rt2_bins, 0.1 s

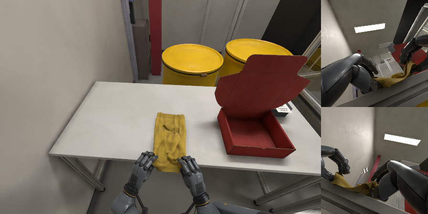R 402 -51 32, 82 52 -24, 27 1 96, 21, tips 17 29 123, 25 66 124, 6 66 124, -14 64 121. L 405 72 30, 84 -48 -25, -28 -1 -96, 20, tips 17 -29 124, 25 -65 125, 6 -65 125, -14 -64 121. Base. Head 7 46. Camera 130 10 668, 69 8 -72, 12 -99 0

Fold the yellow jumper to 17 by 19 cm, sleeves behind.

0 128 128 128 128 128 128 218 128 129 128 128 127 128 128 126 128 128 128 128 128 128 128 128 128 128 226 128 127 128 128 130 128 128 131 128 128 128 128 128 128 128 128 128
